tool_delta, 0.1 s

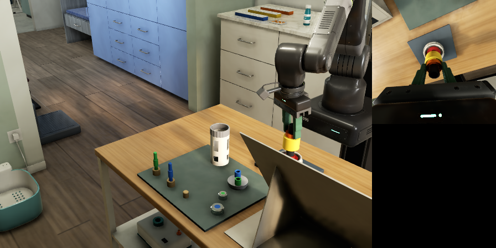R 292 546 1025, 11 99 5, -37 0 93, 37. Base. Camera 680, -1 45 89, 100 3 0

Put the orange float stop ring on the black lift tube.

R500500500500500500516 B500500500
